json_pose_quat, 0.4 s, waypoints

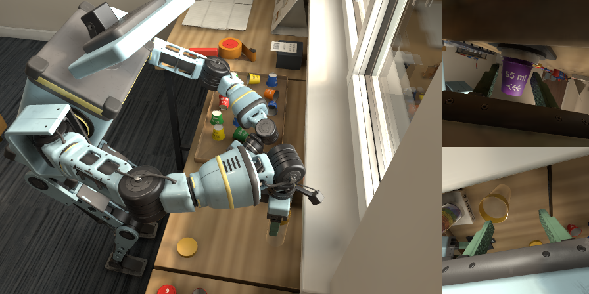R 658 -301 173, -1 1 -100, 0 -100 -1, 78. L 493 -104 49, -57 -71 -42, 78 -62 -1, 56. Base. Camera 614 -846 1002, -12 67 -73, 98 17 0
{"right": {"position": [0.658, -0.301, 0.173], "rotation": [0.004, -1.000, -0.002, 0.003], "gripper": 0.078}, "left": {"position": [0.493, -0.104, 0.049], "rotation": [0.232, 0.757, 0.368, -0.487], "gripper": 0.056}, "base": [0.000, 0.000, 0.000]}

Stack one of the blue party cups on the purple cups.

{"left": {"position": [0.493, -0.104, 0.056], "rotation": [0.233, 0.757, 0.369, -0.486]}}
